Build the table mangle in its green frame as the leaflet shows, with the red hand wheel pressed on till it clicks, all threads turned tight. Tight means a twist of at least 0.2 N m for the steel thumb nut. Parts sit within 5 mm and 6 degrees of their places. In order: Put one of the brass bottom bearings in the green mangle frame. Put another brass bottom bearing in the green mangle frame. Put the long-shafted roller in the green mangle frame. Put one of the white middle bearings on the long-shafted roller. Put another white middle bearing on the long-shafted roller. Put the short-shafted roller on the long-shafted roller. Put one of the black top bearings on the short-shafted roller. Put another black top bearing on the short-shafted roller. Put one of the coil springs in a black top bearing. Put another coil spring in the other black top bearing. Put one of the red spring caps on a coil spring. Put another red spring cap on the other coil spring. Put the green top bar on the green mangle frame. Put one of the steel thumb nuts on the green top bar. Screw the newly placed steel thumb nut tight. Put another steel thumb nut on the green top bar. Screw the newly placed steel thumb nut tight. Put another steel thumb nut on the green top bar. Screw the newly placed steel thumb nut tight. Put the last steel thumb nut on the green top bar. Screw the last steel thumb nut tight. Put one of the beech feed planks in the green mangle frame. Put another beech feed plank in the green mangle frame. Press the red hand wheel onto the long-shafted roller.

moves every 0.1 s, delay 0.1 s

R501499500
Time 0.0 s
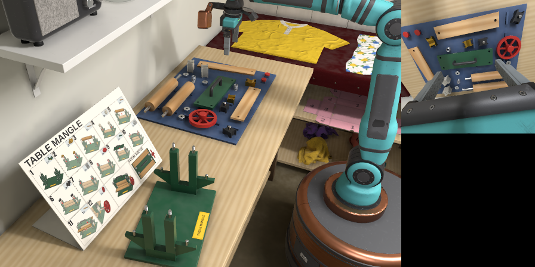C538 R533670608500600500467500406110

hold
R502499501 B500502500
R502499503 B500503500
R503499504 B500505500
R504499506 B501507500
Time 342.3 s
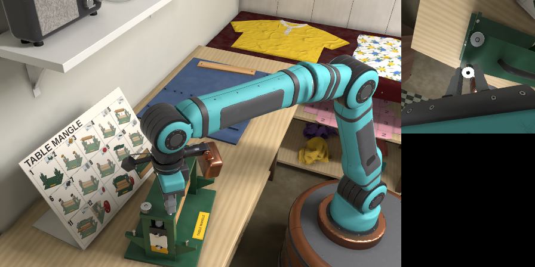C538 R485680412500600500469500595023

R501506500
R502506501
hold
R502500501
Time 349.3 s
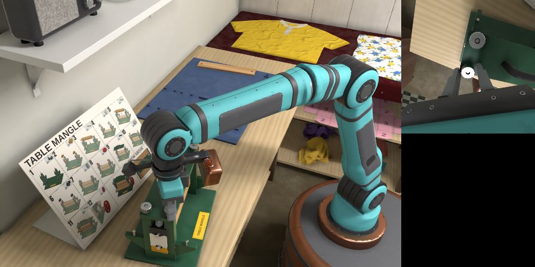C538 R485684412500600500470501596033

R502498500
hold
hold
hold
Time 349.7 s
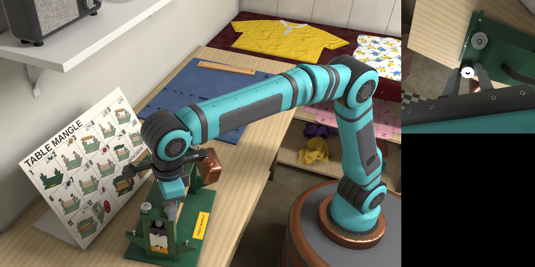C538 R485684412500600500468500595033

R501499501499514500480
R501499501499529500500
R501499501500547500500
R501499501500558500500
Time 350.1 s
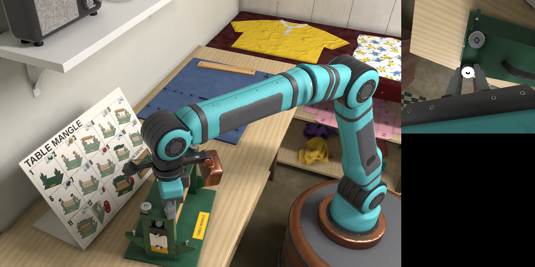C538 R485684412500600500482500598024

R501499501500565500500
R501499501500567500500
R501499502500566500500
R501499502500566500500
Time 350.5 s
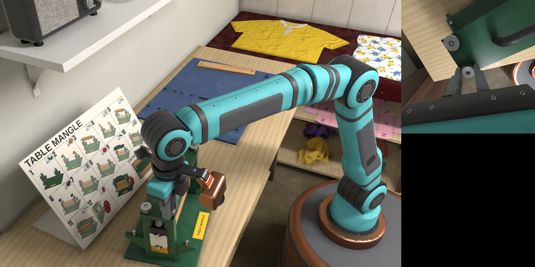C538 R485684412500600500554500584024

R502499502500566500500
R502499502500567500500
R502499502500567500500
R502499502501567500500
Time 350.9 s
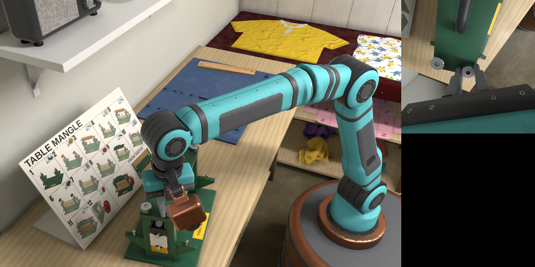C538 R485684412500600499598500518024

R502498501501567500500
R502498501501566500500
R502498501500566500500
R502498501500566500500
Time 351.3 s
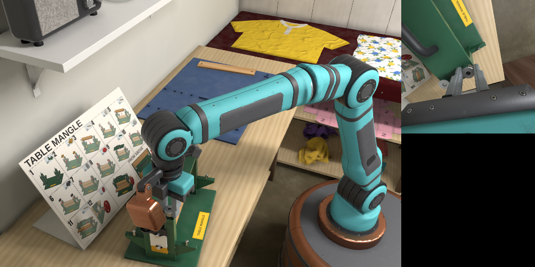C538 R485685412500600500580500440023

R502498501501567500500
R502498501501567500500
R502498501501567500500
R502498501500567500500
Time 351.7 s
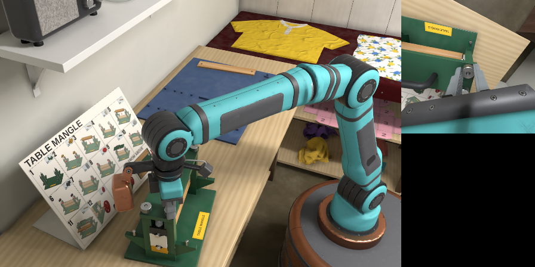C538 R485685412500600500510500401023

R502499501500566500500
R501499501500566500500
R501499501500566499500
R501499501500567499500
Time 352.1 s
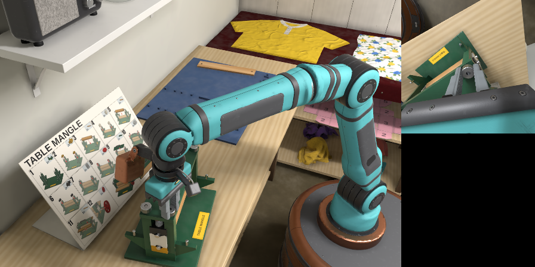C538 R485685412499600500434500425023

R501498501500567499500
R501498501500567500500
R502498501500567500500
R502498501500565499500
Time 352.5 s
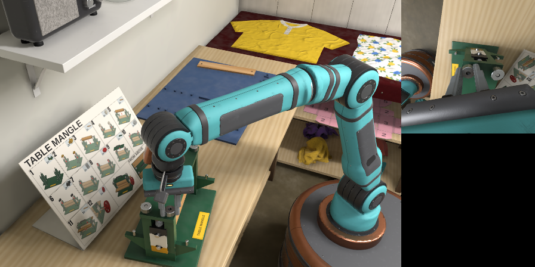C538 R485685412500600500400500498023

R502498501500557499500
R502498502500544500500
R502498502500515500500
R502498501500485500510
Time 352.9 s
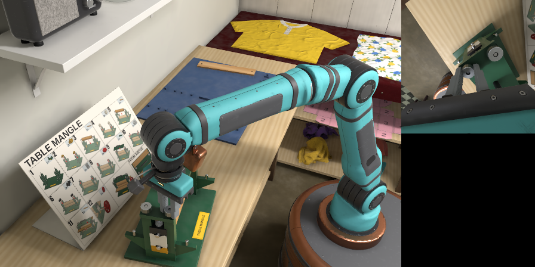C538 R484685412500600500423500564023

R502498501500457500500
R502498501500442500500
R502499501500435500500
R501499500500433500500
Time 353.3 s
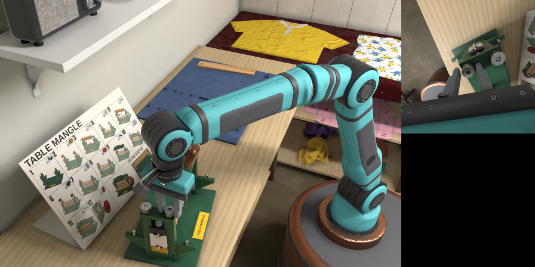C538 R485684412500600500406500533033

R502499500500433500500
R501498500500433500500
R502499501500434500500
R501498501500434500500
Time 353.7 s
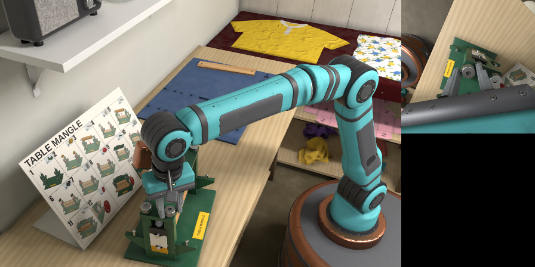C538 R485685412501600500417501444033

R502499501500434501500
R501498501499433501500
R502498501499433500500
R501498501500433500500
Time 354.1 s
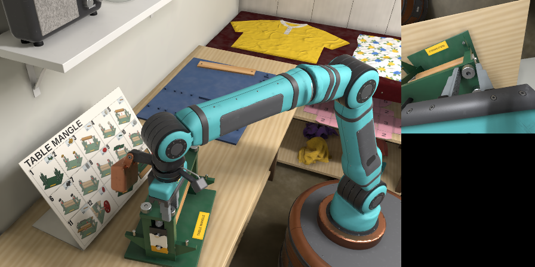C538 R485685412500600501474501403033

R501498501500434500500
R501498501500434500500
R501498501499434500500
R501498501499433500500
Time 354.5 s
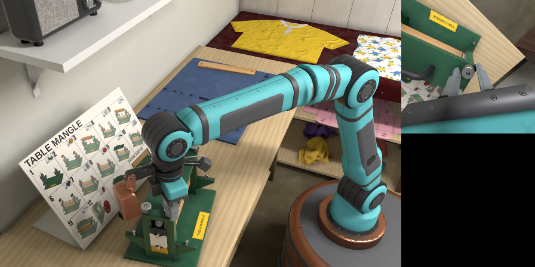C538 R485685412500600501553501415033

R501499501499433500500
R501498501500433500500
R501498501500434500500
R501498500500434500500
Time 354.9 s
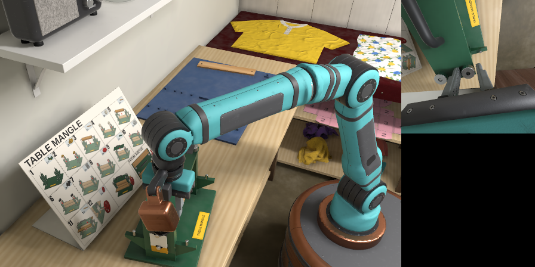C538 R485685413500600500600500493033

R501499500500434500500
R501499500500433500500
R501498501500433500500
R501498501500433500500
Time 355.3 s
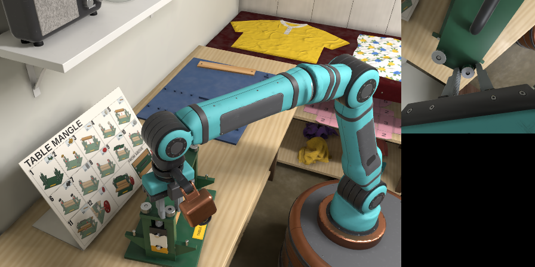C538 R485685412500600500580500560033

R501498501500434500500
R502499500500435500500
R501498500500443500500
R501498500501453500500
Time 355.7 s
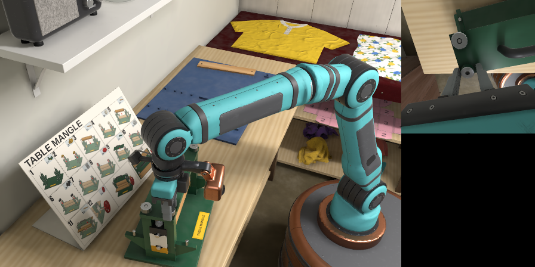C538 R485685413500600499510501599033

R501498500501471500500
hold
hold
hold
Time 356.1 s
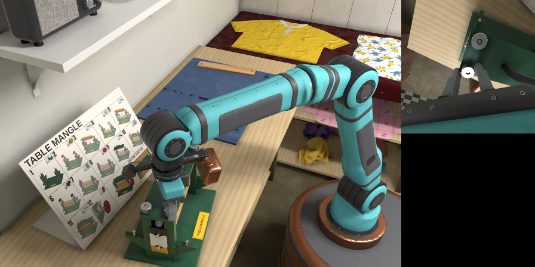C538 R485685412501600500467500594033

R501499501500514500480
R501499501500530500500
R501499501500548500500
R501499501500558501500
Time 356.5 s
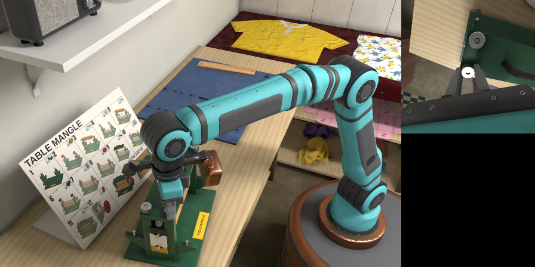C538 R485685412501600500481500598024

R501499501500564501500
R501499501500566500500
R502499501500567500500
R502499502500567500500
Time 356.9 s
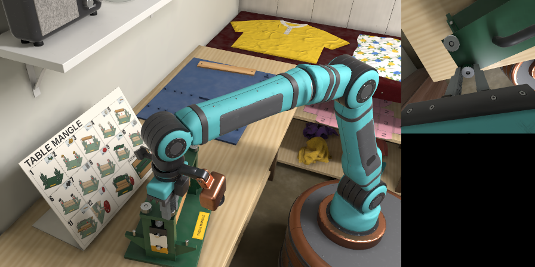C538 R485685412500600500562500579024

R502499502500567501500
R502499502500567500500
R502499502500567500500
R502499501500566500500
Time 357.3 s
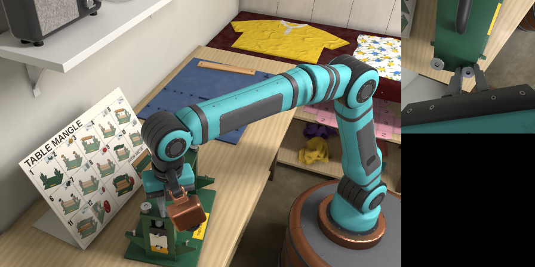C538 R485685412500600500600500508024

R502499500500566501500
R502499500500566501500
R502499500500567501500
R502499501500567500500
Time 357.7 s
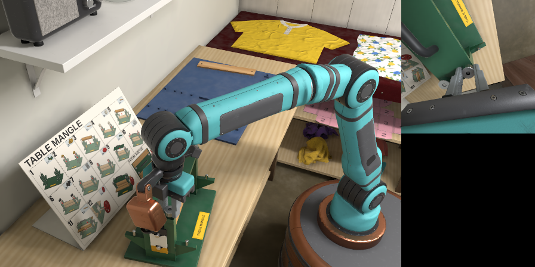C538 R485685412500600500580500440023

R502499501500567500500
R501499501501567500500
R501499501501566500500
R501499501501566500500
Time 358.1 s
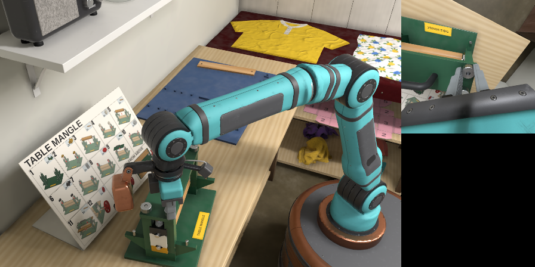C538 R485685412500600500510500400023

R501499501501566500500
R501499501501567500500
R501499501501567500500
R501499501500567500500
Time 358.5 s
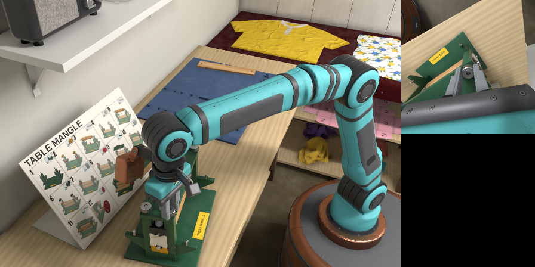C538 R485685412500600500434500425023

R501499501500567500500
R501499501500567499500
R502499502500567499500
R502499502500565499500
